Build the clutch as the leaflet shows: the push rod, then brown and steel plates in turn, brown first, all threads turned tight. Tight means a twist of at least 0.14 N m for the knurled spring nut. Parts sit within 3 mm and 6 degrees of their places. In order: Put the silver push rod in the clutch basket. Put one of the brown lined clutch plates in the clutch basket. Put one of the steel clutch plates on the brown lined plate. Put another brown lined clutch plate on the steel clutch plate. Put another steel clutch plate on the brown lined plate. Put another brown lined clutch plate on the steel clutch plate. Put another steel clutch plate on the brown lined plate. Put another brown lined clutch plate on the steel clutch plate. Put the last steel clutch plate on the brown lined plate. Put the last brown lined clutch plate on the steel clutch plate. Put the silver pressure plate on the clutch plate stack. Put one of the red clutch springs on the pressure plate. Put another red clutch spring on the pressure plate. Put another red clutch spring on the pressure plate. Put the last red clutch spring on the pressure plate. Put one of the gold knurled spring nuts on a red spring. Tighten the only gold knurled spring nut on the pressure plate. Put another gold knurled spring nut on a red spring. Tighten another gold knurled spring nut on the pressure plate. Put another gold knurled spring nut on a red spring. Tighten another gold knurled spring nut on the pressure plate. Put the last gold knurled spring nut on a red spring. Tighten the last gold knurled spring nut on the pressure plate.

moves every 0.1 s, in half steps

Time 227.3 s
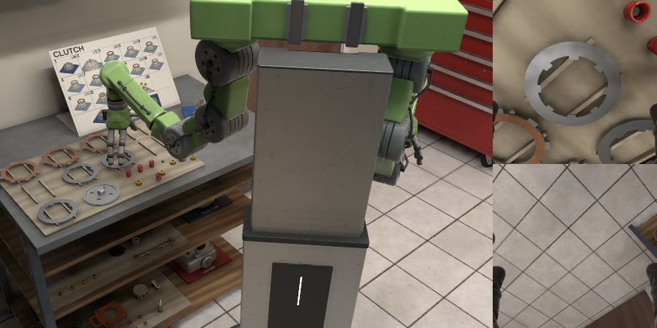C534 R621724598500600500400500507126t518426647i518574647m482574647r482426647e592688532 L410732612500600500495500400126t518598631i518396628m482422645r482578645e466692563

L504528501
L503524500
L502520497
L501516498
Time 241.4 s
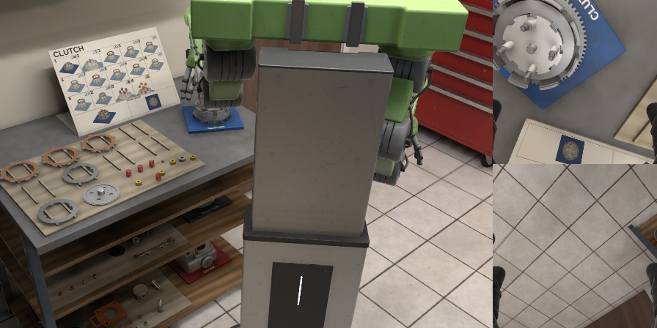C534 R621724598500600500400500507126t518426647i518574647m482574647r482426647e592688532 L464709676500600501455501411126t518598631i518396628m482425646r482575646e480669603

L401494443497484500500
L401498443497484500500
Re500502503 L399500441499486502500e456500468
L402504441500486500500
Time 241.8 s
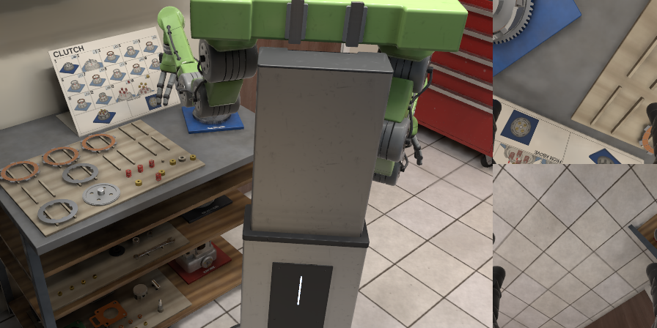C534 R621724598500600500400500507126t518426647i518574647m482574647r482426647e592688532 L443709665500600501464500407126t518598631i518396628m482425646r482575646e470671596

L402504441500484500500
L402508441499484502500
L402508444499484502500
L402512444499484502500
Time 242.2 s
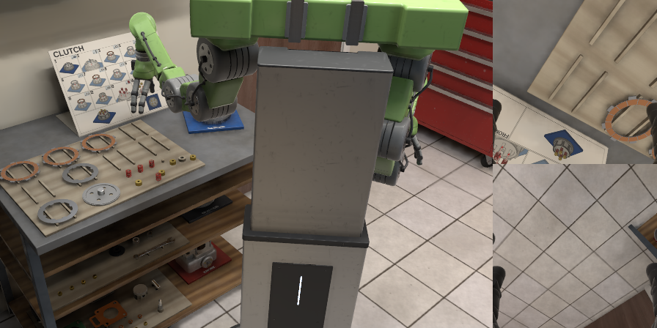C534 R621724598500600500400500507126t518426647i518574647m482574647r482426647e592688532 L426710655500600501474501404126t518598631i518396628m482425646r482575646e461672590

L404512445500486500500
L405518443500486500500
L407522445500484500500
L412534448499484502500
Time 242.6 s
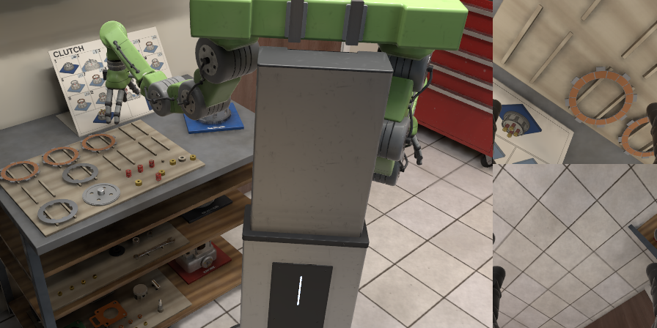C534 R621724598500600500400500507126t518426647i518574647m482574647r482426647e592688532 L403715642500600500486500401126t518598631i518396628m482425646r482575646e452672586

L419542451500486503500
L440550464500488503500
L459550475502490501500
L481542486
